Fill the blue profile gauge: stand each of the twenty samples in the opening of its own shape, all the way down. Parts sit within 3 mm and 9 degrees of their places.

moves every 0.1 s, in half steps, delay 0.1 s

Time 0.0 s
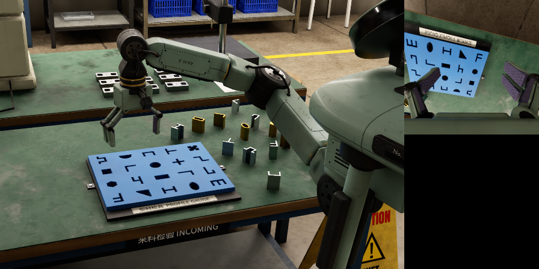C526 R461663572500600500416500446120e546630587

hold
B502502497
B507509491
B514518482
B520526473
B526532466
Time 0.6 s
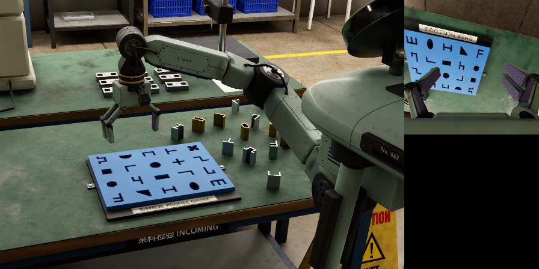C526 R459662578500600500414500449120e545629589

B529535462
B530536461
B530536460
B528534463
B523528470
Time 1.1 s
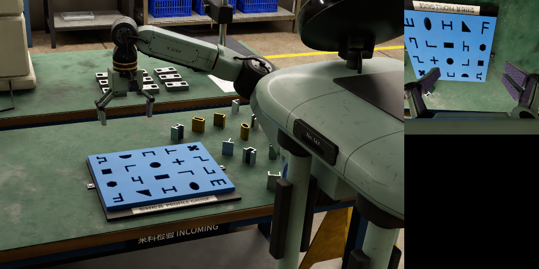C526 R453663602500600500408500462120e539630601

B517521477
B510512486
hold
hold
hold
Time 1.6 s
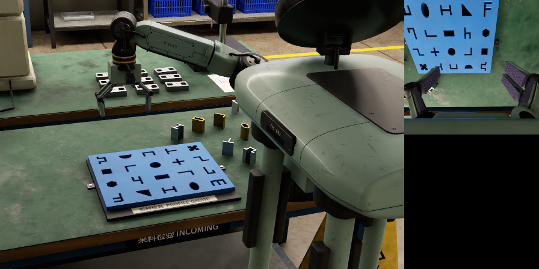C526 R451663613500600500405500468120e537630608

hold
hold
hold
hold
R506500504500502500460
R518500509500504500460
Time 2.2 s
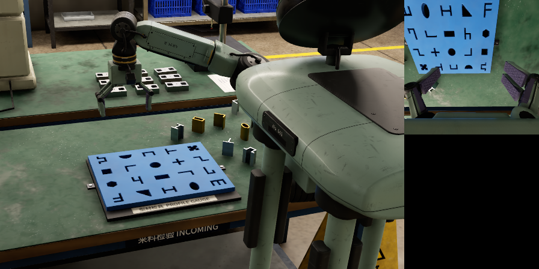C526 R451663613500600500405500467120e537630608

R546500524500510500460
R572500540500516500460
R597500554500522500460
R611500560500524500460
R617500562499526498463
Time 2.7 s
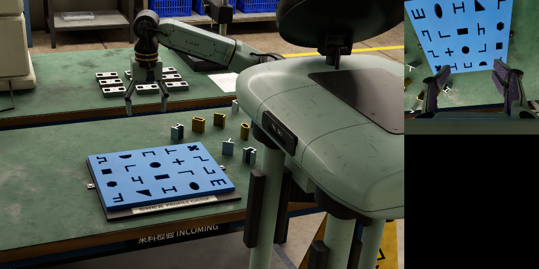C526 R468663622499600501402500481082e551630611

R617502564499528498500
R620512565499528498500
R619526563500526500500e597512489
R617550564500526500500e601504478
R615566563499526498500e593510475
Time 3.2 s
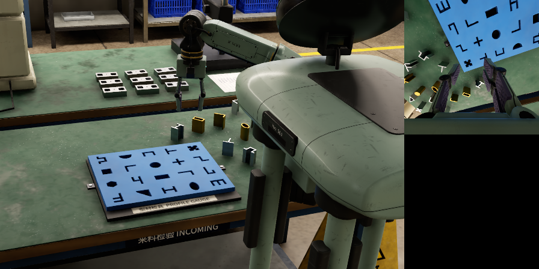C526 R499666639499600500400499505050e578632610

R617574562499526498500
R608576558500524500500
R581572544500518500500
R559568533500514500500
R531548518502508499500
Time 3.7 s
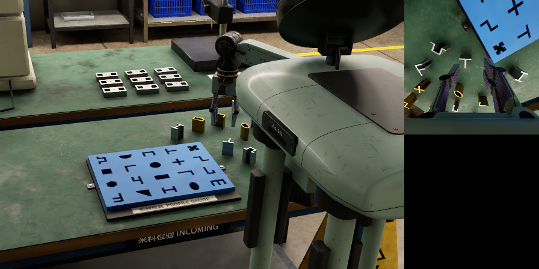C526 R525686653499600500403500525050e599639605

R510526506
R500510500
hold
hold
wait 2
R501506497
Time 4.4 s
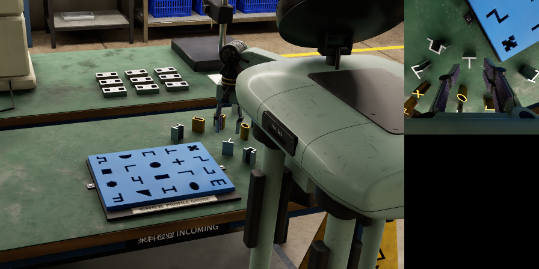C526 R528691655500600500404500527050e602643604

R504512494
R505524493
R504532494
R502538495
R502540495
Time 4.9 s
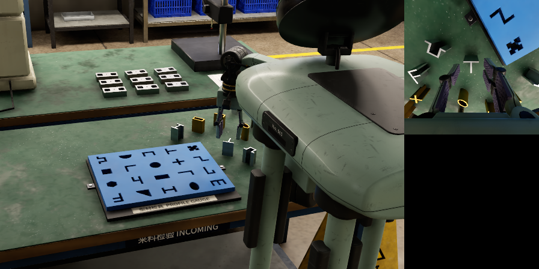C526 R529696653500600501404500527050e604645604

R502536499
R500532500500500500492
R500522500
R500512500
R500504500
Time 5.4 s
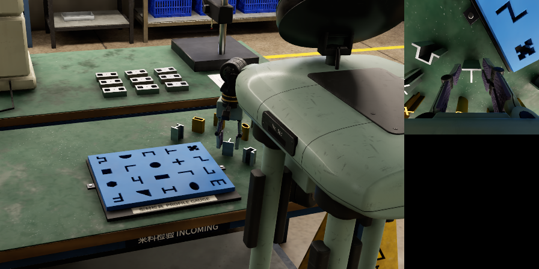C526 R529704653500600500404500527042e605649604

hold
R500500500500500500483
hold
hold
R500502500
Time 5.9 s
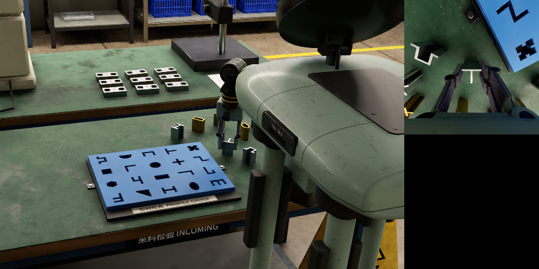C526 R529705653500600501404500527035e605650604

hold
hold
hold
hold
R497492499500502500500
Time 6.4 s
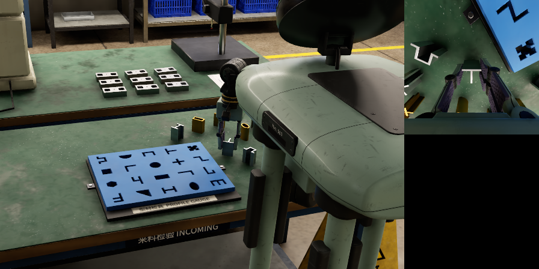C526 R529705653500600501404500527034e605650604

R492478497498506501500
R473452496500516500500
R449430492500528500500
R416420484500546500500
R396424481500560500500
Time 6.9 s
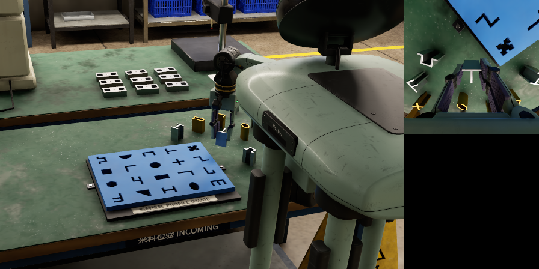C526 R521693652500600500409500542034e600644605

R379446478500568500500
R379476478500568500500
R384514478500566500500
R396540481500560500500
R422554488501546502500
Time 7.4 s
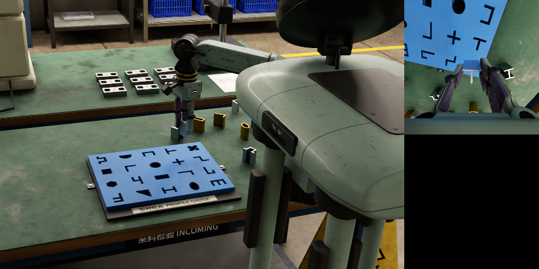C526 R491687646501600500448501585034e576635611

R446558491501532502500
R476542497501516502500
R493524499501506502500
hold
hold
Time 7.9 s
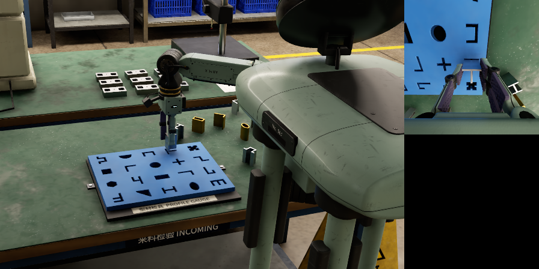C526 R481697644500600500466500594034e566639614

R500500500
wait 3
R500502500
R500506500
R500508500
R500508500
R500508500
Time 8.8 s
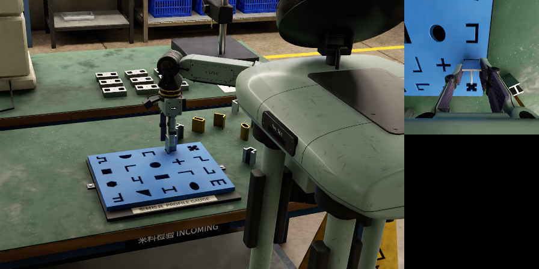C526 R481698644500600500466500594034e567640614

R500510500
R500510500502498499500
R500510500
R500508500500500500500
R500510500
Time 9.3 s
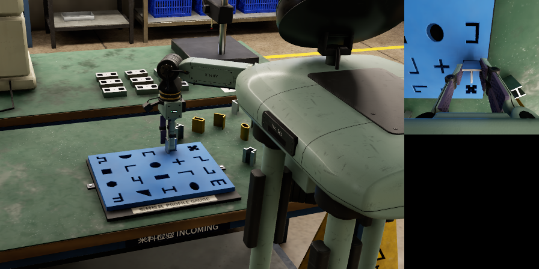C526 R481701644500600501465500594034e567641614

R500510500
R500508500
hold
hold
R500500500
hold
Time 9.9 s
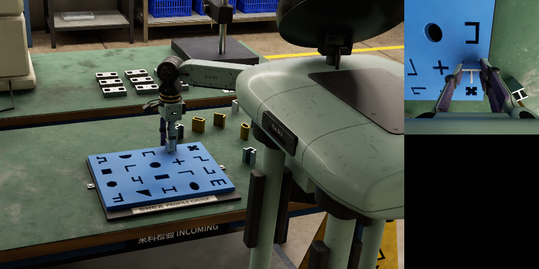C526 R481702644500600500466500594034e567642614

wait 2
R500502500500500500510
R500502500500500500509
hold
R499502498
hold
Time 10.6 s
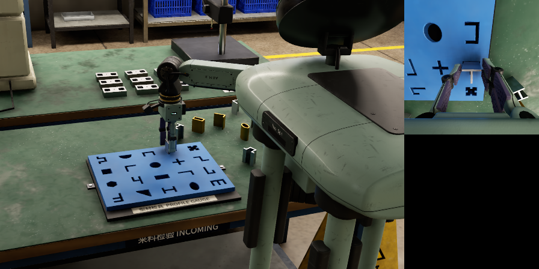C526 R481702644500600500466500594044e567642614

R500500500
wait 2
R500488500
R502474499
R507456501
R519450506500500500497
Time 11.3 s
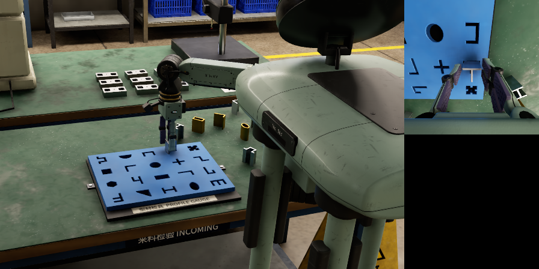C526 R482700644500600500466500594044e567641614

R547464514
R578484521500502500500
R606498527
R619500532500502500500
R625500535
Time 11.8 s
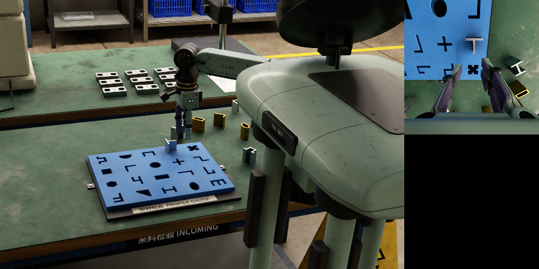C526 R497693648500600501466499594041e579637611

R630500535499502498500
R630500535499504498500
R630500535
R627500534
R627500534500502500500
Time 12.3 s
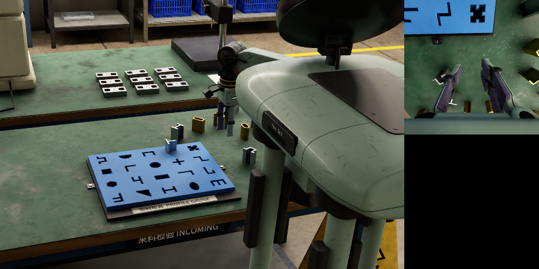C526 R530693657500600501468499595041e602638603

R627500534
R629500533499502498500
R624500533499502498500
R612500531
R591502525500502500500
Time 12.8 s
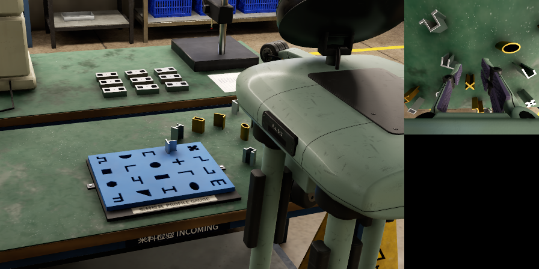C526 R563693666500600500470500595041e616641594

R562506516
R530512507
R511516504
hold
R498504501
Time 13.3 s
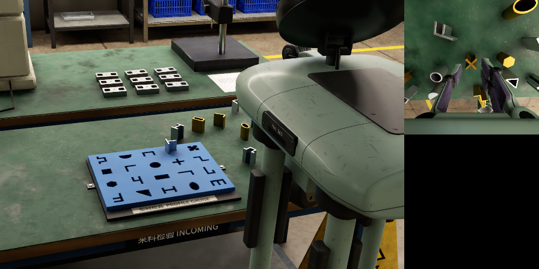C526 R578695670499600500471500596041e620643591

hold
hold
hold
R500506500500502500500
R499514498
R499526498
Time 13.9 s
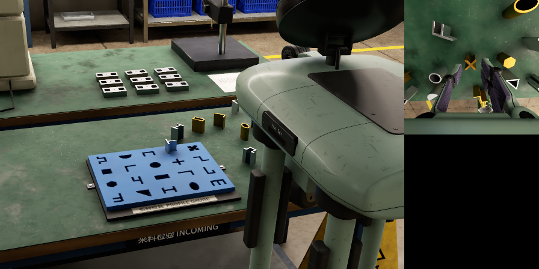C526 R578696670500600500471500596041e620643591

R499532498
R499534498
R499530498500500500492
R500520500
R500512500
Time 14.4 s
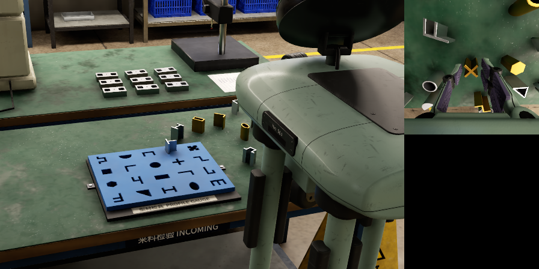C526 R578703670500600500471500596040e621646591

hold
hold
R500500500500500500483
hold
hold
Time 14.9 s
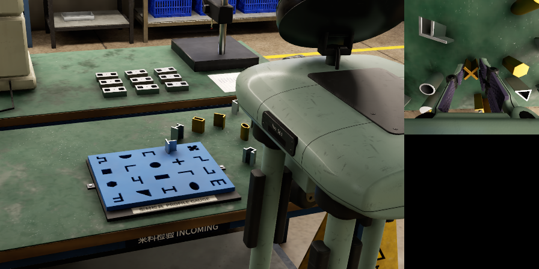C526 R578705670500600500471500596029e622647591

hold
hold
hold
hold
hold
